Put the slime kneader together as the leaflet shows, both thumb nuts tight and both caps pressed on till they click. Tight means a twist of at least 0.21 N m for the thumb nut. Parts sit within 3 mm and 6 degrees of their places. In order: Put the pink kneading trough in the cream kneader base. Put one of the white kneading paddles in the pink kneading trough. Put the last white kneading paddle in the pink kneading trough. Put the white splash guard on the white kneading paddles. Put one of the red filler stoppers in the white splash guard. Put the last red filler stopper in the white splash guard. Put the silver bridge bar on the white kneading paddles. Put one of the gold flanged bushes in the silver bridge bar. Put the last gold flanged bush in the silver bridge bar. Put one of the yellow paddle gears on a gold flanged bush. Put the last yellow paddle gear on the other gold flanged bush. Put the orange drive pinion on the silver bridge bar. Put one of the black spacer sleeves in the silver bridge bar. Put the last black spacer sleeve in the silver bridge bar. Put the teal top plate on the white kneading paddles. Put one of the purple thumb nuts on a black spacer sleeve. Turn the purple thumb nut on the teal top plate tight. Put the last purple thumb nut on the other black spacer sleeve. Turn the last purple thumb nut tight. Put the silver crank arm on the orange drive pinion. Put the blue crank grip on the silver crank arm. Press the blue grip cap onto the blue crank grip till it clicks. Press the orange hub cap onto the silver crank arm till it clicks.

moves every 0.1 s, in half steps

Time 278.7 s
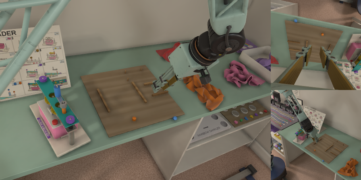C541 R547637413474589538413495451033e507470335

R620576516524516495500
R611588516521518494500
R599600512519520495500
R581608510515520494500
R561614509509518495500
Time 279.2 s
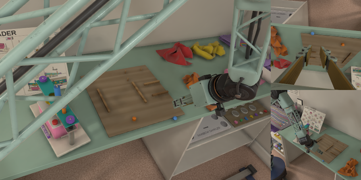C541 R573661416480582554407502463033e531491336

R541608508502514495500
R523594504499512496500
R510572503497510497500
R500548504
R498528505
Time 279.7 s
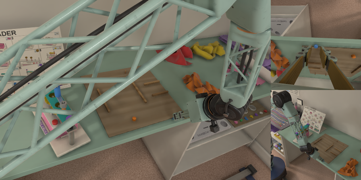C541 R577681417484583554405502469033e541507341

hold
R498502501
hold
hold
R499504503501504502500
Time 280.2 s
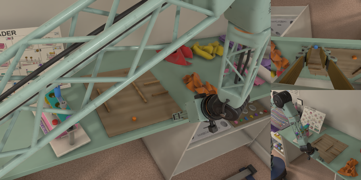C541 R577681417485583554405503470033e541508342

R497508503503508503500
R497510503506512504500
R497510503506516504500
R496510506506514504500
R495514508505510502500
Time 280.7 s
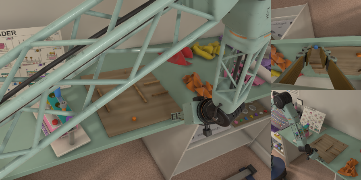C541 R576684418488580559402500481033e542509342

R497520514
R496524519
R496522519
R498516511500500500500
R500508506
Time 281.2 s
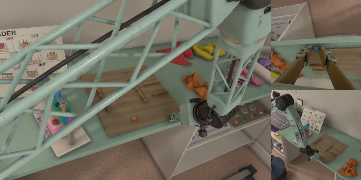C541 R575689422489579560402500482033e543514345

hold
hold
R500500500500500500467
hold
hold
hold
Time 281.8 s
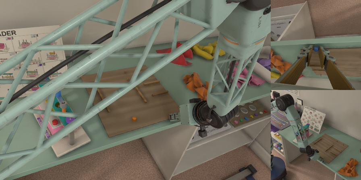C541 R575689422489579560402500482018e543514345

hold
hold
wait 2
R498488501
R496476500
R479462495498498501500
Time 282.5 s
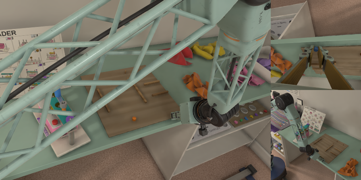C541 R575686422489579560402500482016e543512345

R454458492494494502500
R422446487489490504500
R399438483485486506500
R385432480479482506500
R378434478477478507500
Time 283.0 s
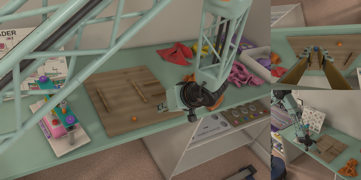C541 R553671418483585550404496473016e528495345

R374436478474476506500
R371438476472476506500
R372438478472478504500
R374438478470480501500
R374440478471480498500
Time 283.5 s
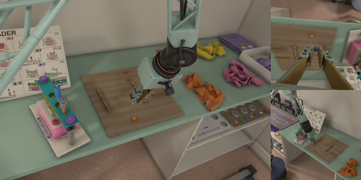C541 R521655412477593528409490459016e503475348

R373440476473480495500
R371442476474482493500
R371442476475484490500
R376446479476484488500
R383448480477484485500
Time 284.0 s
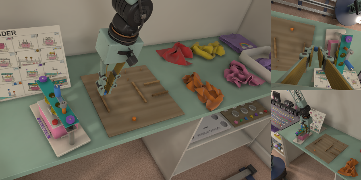C541 R489640406485599506415490449016e472458347

R387450479482486486500
R390452480485488484500
R391456479490490485500
R392458481492490484500
R399464483493492488500
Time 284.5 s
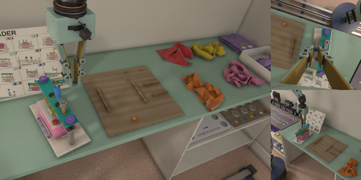C541 R461628402501600497419499441016e444448340

R413474486495494493500
R438488489497498499500
R463502493
R483508496500500504500
R496508500
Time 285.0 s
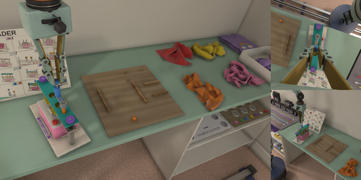C541 R449627399504600496420500440016e434445337

hold
hold
R498506505
R497510510499500503500
R495514510
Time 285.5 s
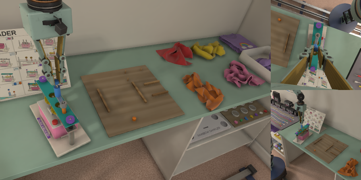C541 R449629401502600495420499440016e435446339

R497512508
R497510503501500502500
R499510503503500501500
R500512500
R499514498
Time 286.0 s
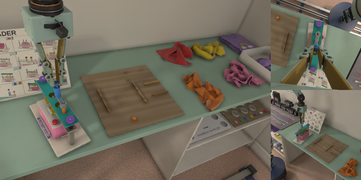C541 R448631401501600496420499440016e436448342

R499514498
R500510500
hold
hold
R502506499
R502510499
